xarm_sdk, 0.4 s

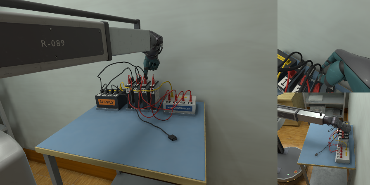R 862 -45 191, 4 33 -94, 100 4 6, 2, tips 14 31 123, 16 65 123, 7 32 70, -8 29 64, -17 31 56. Base. Camera 3 -329 386, 88 35 -31, 34 -94 -9
arm.set_servo_cartesian([862.3, -44.7, 191.4, 176.2, -19.0, 93.7])
arm.set_gripper_position(23)
arm.move_thumb(13.6, 31.0, 122.8)
arm.move_index(15.8, 64.9, 122.6)
arm.move_middle(6.8, 32.0, 70.1)
arm.move_ring(-7.7, 28.9, 63.9)
arm.move_little(-17.1, 31.0, 56.4)
base.move(0.0, 0.0, 0.0)

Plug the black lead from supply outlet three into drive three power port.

arm.set_servo_cartesian([863.3, -51.0, 185.6, 183.2, -19.2, 90.5])
arm.set_gripper_position(0)
arm.move_thumb(16.6, 44.0, 117.8)
arm.move_index(16.8, 55.9, 120.6)
arm.move_middle(6.7, 31.9, 70.6)
arm.move_ring(-8.0, 29.0, 63.2)
arm.move_little(-16.5, 31.0, 57.4)
base.move(0.2, 0.0, 0.0)
